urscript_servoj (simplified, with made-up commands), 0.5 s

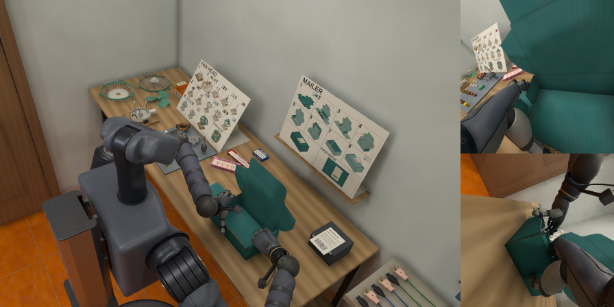R joints 18 41 -32 106 93 -51 -91, 485 -100 36, 48 39 -79, -23 92 32, 20, tips 12 28 123, 21 64 124, 4 62 124, -13 61 122, -27 64 110. L joints 71 22 -102 122 28 -112 144, 443 62 53, 24 -12 -96, -74 -66 -10, 96, tips 16 37 105, 22 -127 109, 4 -131 108, -13 -131 104, -31 -125 83. Torso joints 675. Base. Camera -190 -647 1211, 49 57 -66, 81 -58 9
right: servoj([0.3201, 0.7227, -0.5581, 1.8454, 1.6172, -0.8940, -1.5851])
right: rq_move(202)
right: set_thumb([0.012, 0.028, 0.123])
right: set_index([0.021, 0.064, 0.124])
right: set_middle([0.004, 0.062, 0.124])
right: set_ring([-0.013, 0.061, 0.122])
right: set_little([-0.027, 0.064, 0.110])
left: servoj([1.2356, 0.3821, -1.7807, 2.1344, 0.4968, -1.9495, 2.5198])
left: rq_move(0)
left: set_thumb([0.016, 0.037, 0.105])
left: set_index([0.022, -0.127, 0.109])
left: set_middle([0.004, -0.131, 0.108])
left: set_ring([-0.013, -0.131, 0.104])
left: set_little([-0.031, -0.125, 0.083])
set_torso([0.675])
set_base([0.000, 0.000, 0.0000])

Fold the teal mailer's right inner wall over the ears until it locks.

right: servoj([0.3149, 0.7280, -0.5565, 1.8571, 1.6144, -0.8916, -1.5779])
right: rq_move(212)
right: set_thumb([0.012, 0.030, 0.123])
right: set_index([0.021, 0.061, 0.124])
left: servoj([1.2350, 0.3836, -1.7792, 2.1333, 0.4980, -1.9458, 2.5179])
left: set_thumb([0.015, 0.036, 0.106])
left: set_index([0.021, -0.129, 0.107])
left: set_middle([0.004, -0.130, 0.109])
set_base([0.000, 0.000, -0.0001])
